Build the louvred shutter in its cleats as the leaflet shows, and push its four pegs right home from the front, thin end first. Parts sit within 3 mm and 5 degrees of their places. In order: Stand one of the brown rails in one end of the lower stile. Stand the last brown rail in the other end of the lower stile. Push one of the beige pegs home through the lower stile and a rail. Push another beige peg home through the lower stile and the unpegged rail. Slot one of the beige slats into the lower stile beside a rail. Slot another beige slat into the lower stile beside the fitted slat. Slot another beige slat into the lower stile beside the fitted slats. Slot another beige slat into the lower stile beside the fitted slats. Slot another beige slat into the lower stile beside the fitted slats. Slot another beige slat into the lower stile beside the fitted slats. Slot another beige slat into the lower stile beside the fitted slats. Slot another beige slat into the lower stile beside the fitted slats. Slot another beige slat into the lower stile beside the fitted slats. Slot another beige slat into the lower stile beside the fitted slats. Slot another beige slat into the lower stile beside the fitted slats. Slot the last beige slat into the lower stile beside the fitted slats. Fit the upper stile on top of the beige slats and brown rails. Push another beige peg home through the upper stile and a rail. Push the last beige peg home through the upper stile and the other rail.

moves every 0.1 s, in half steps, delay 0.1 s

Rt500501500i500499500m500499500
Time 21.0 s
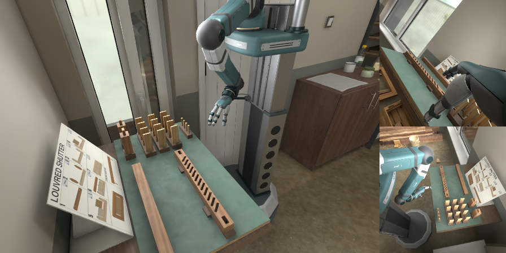C533 R527627448474588460444453432096t515488623i521606624m504606625e516531440

R499500494t500512501i500488501m500488500
R498498489501498498500t500511501i500486501
R499494474503494500500t500514501i500487500m500488500
R496492458504490498500t500513500i500489500m500488500
R495488439505488496500t500506500i500495500m500489500
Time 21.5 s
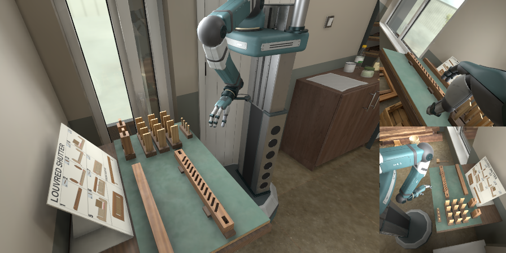C533 R526626444476589460446454430074t515502625i521590625m504593625e517528439

R495482422505486496500t500505500i500495500m500495500
R499476410508484496500i500499500m500501500
R504470404510482497500t500510500i500494500m500499500
R512460402510482497500t500499500i500499500m500499500
R520454405508482496500t500508500i500493500m500495500
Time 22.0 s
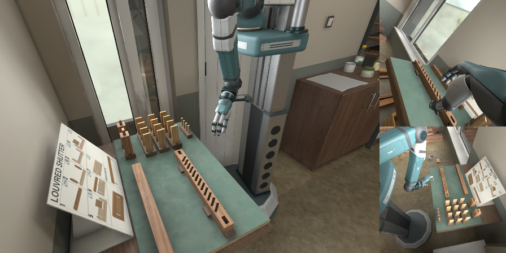C533 R526620421484592464455461420056t515512625i521582625m504585625e526506432

R526448410508482496500t500498500i500502500m500498500
R533444415510482497500i500502500
R538438421510482497500m500501500
R545434429510484497500
R550432435508484499500
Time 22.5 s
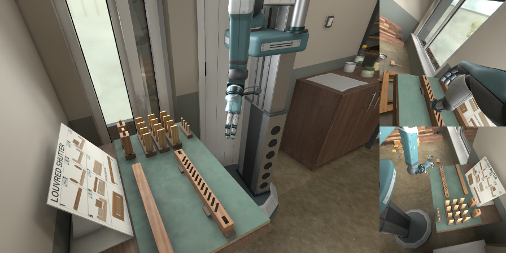C533 R535605398492595470468469410057t515511625i521583625m504583625e540479432

R554428440508484499500
R557424445508484499500
R560422455508484499500
R563422465508484499500
R566420471508484499500
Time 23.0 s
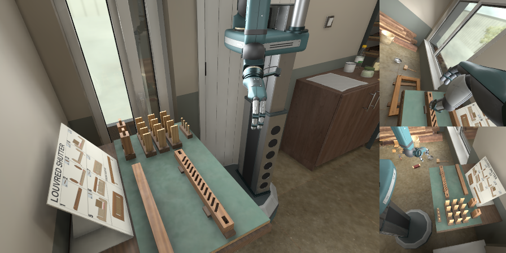C533 R549585383498597477482477404058t515511625i521583625m504583625e554457441

R567418477508484499500
R566416484508484499500
R568416493508484499500
R567416500507484500500
R567416507507486500500
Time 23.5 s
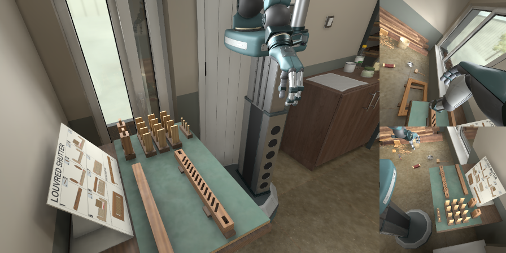C533 R567563379500599485497485401058t515511625i521583625m504583625e564440458

R565416513508486499500
R563416522507486500500
R561416528509484502500
R560418534509484502500
R556420541507486500500
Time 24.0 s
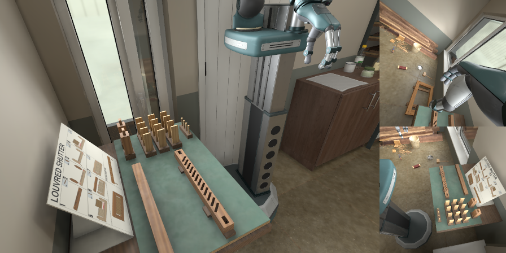C533 R583540385501600492511492401058t515511625i521583625m504583625e568430478

R552424544507486500500
R548428546509488502500
R540438540507488500500
R534452532504490501500
R525466523504494501500
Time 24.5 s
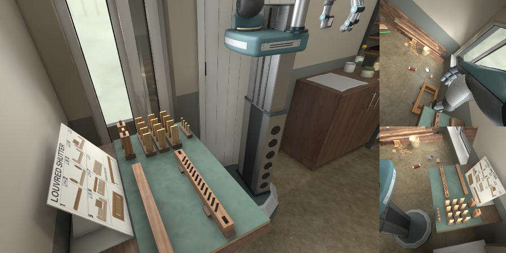C533 R595521396500600498523498403058t515511625i521583625m504583625e568425498

R517480515504496501500
R510490507
R505496504
hold
hold
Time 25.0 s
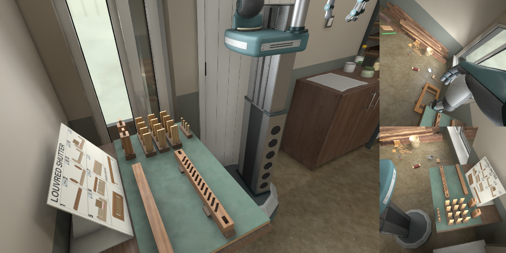C533 R598517399500600500525500403058t515511625i521583625m504583625e567425502

hold
R500504500
R500510500e500508500
R500516500e500518500
R500524500e499528502
R500532500e499534502
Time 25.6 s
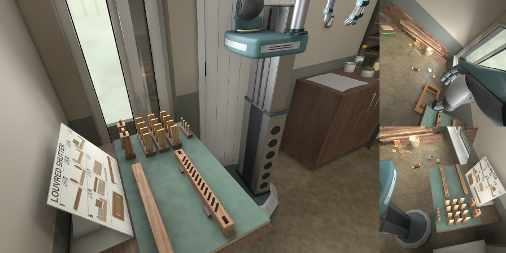C533 R598520399500600500525500403058t515511625i521583625m504583625e567427502

R500540500e500540500
R500546500e501542498
R500554500e501542496
R499550502e501542496
R500542500e500540500
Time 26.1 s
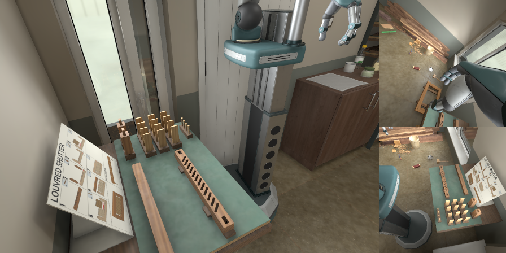C533 R598532399500600500525500403058t515511625i521583625m504583625e567437502

R500540500e500540500
R500538500e499540502
R500538500e499540502
R500540500e500540500
R500540503e500540500
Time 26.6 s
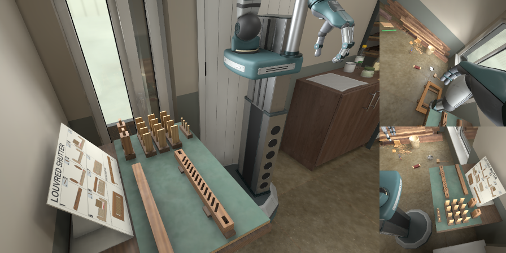C533 R598543399500600500525500403058t515511625i521583625m504583625e567449501

R502538501e499540502
R500540500e500540500
R500542500e500540500
R500540500e500540500
R500538500e499540502
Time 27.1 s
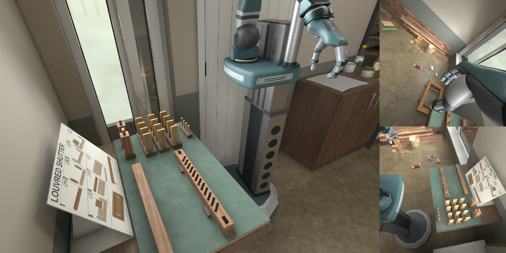C533 R598555399500600500525500403058t515511625i521583625m504583625e567460501

R500540500e500540500
R500538500e499540502
R500540500e500540500
R500538500e499540502
R499540502e499540502
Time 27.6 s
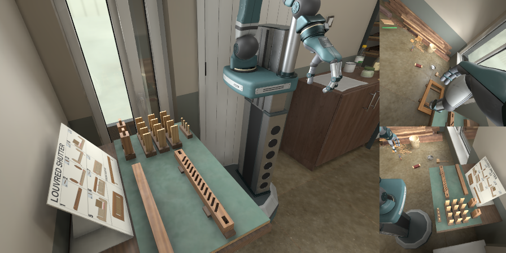C533 R598566399500600500525500403058t515511625i521583625m504583625e567471501

R499540502e499540502
R500540500e500540500
R500540500e500540500
R500540500e500540500
R500538500e499540502
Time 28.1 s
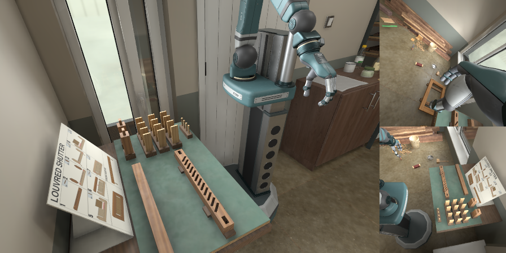C533 R598577399500600500525500403058t515511625i521583625m504583625e567482501

R500540500e500542500
R502540501e499542502
R502538501e500542503
R500530500e498542506
R500522500e499530504
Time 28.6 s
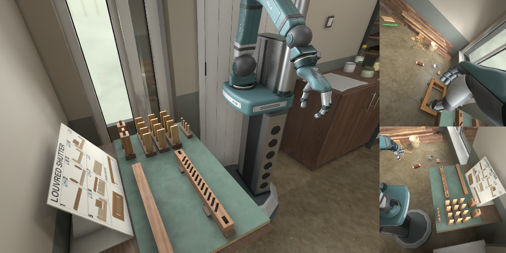C533 R598587399500600500525500403058t515511625i521583625m504583625e567493502

R499512502e499516502
hold
R500502500
hold
hold
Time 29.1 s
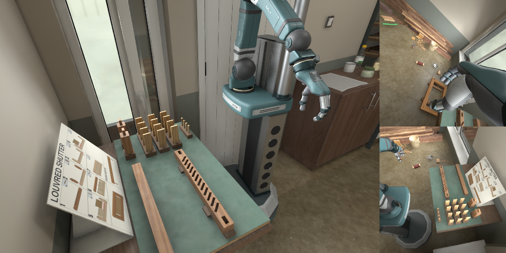C533 R598589399500600500525500403058t515511625i521583625m504583625e567497502

hold
B500500499
B500500493
B499500481
B498500468
R499500502 B498500457
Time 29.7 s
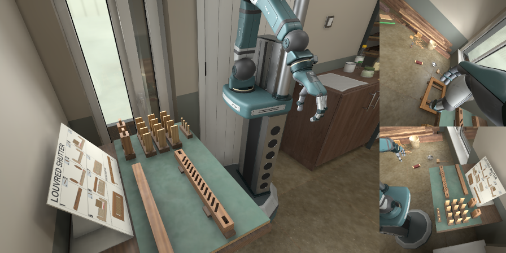C533 R594589398500600500522500402058t515511625i521583625m504583625e567497503

B498500447
R497500500 B497500439
B497500432
B497500427
B496500424
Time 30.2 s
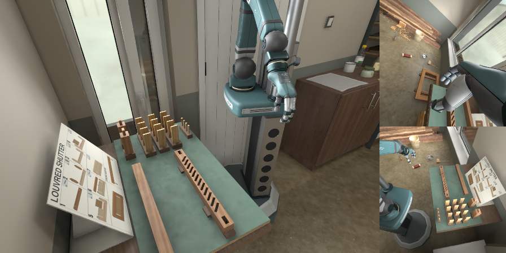C533 R570589399500600500500500400058t515511625i521583625m504583625e567497506

B496500424
B496500425
B497500429
B497500434
B497500442
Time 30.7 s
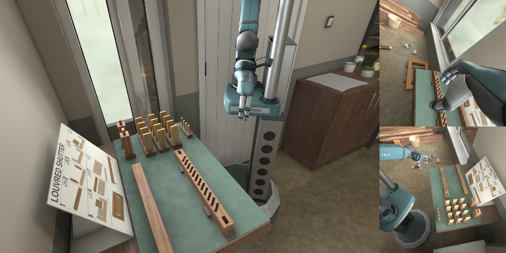C533 R541589406500600500472500404058t515511625i521583625m504583625e568497510

B498500451
B498500462
B499500474
R501500498 B499500486
B499500493
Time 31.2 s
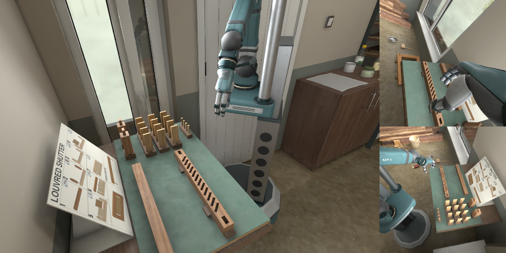C533 R527589413500600500458500409058t515511625i521583625m504583625e569497513

B499500490
R502500501 B498500479
R499500502 B497500466
B495500454
B494500445
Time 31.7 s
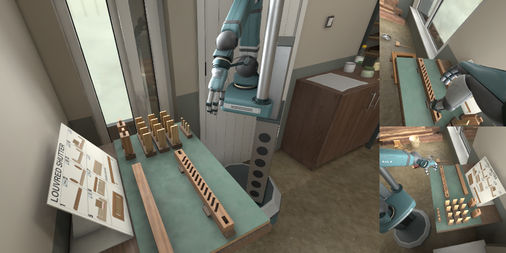C533 R520589418500600500451500413058t515511625i521583625m504583625e570497513

B494500437
R499500502 B493500430
B492501425
B492501423
B493501423
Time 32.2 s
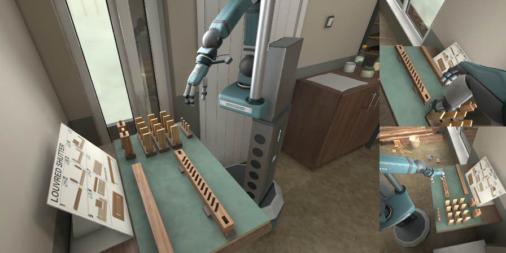C533 R501589436500600500430500429058t515511625i521583625m504583625e574497515

B493501424
B493501427
B493501432
B493500439
B494500448
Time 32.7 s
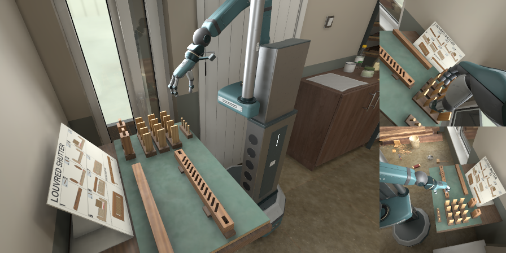C533 R487589459500600500413500450058t515511625i521583625m504583625e579497516

B496500457
B497500467
R500500500 B498500479
R501500498 B499500491
R501500498
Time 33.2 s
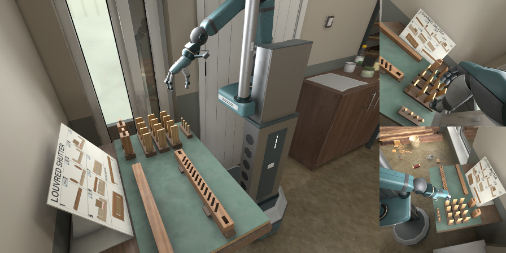C533 R483589471500600500408500462058t515511625i521583625m504583625e581497516

hold
hold
R495502496 B500500500
R486504492500500500500
R472510487
R460514480
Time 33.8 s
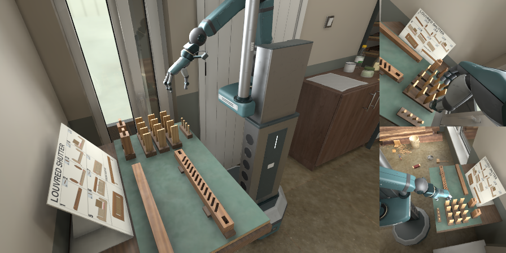C533 R481590470500600500408500462058t515511625i521583625m504583625e580498515

R447518471500498500500
R433522463
R421528459
R416530456499498502500
R414530454
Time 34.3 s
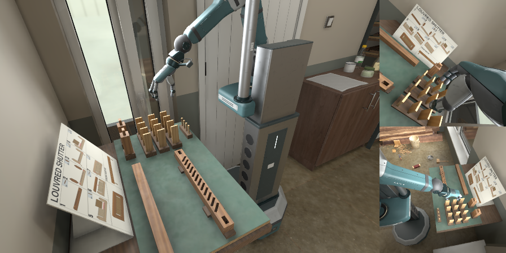C533 R464596461501600500408501461058t515511625i521583625m504583625e562501507

R414528454
R413528456499498502500
R412530455
R413530453
R414530454499498502500
